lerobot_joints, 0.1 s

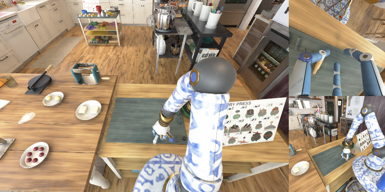R joints 3 29 11 135 11 24 -92, 340 77 65, -14 15 -98, 3 99 15, 42, tips 0 -29 146, 25 14 147, -25 14 147. Torso joints 572. Base. Camera 19 153 796, 68 1 -74, 2 -100 0
{"j1.pos": 2.9, "j2.pos": 29.0, "j3.pos": 11.0, "j4.pos": 135.1, "j5.pos": 10.6, "j6.pos": 23.9, "j7.pos": -91.6, "grip.pos": 30, "thumb_x.pos": 0.0, "thumb_y.pos": -29.0, "thumb_z.pos": 146.2, "index_x.pos": 25.2, "index_y.pos": 14.2, "index_z.pos": 146.9, "middle_x.pos": -25.2, "middle_y.pos": 14.3, "middle_z.pos": 147.0, "t1.pos": 572.3, "forward.pos": 0.0, "left.pos": 0.0, "turn_left.pos": 0.0}

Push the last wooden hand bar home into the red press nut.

{"j1.pos": 2.9, "j2.pos": 32.5, "j3.pos": 11.0, "j4.pos": 134.9, "j5.pos": 10.4, "j6.pos": 20.5, "j7.pos": -91.9, "grip.pos": 30, "thumb_x.pos": 0.0, "thumb_y.pos": -28.6, "thumb_z.pos": 146.9, "index_x.pos": 25.3, "index_y.pos": 14.2, "index_z.pos": 146.8, "middle_x.pos": -24.7, "middle_y.pos": 14.7, "middle_z.pos": 146.9, "t1.pos": 572.3, "forward.pos": 0.0, "left.pos": -0.1, "turn_left.pos": 0.0}
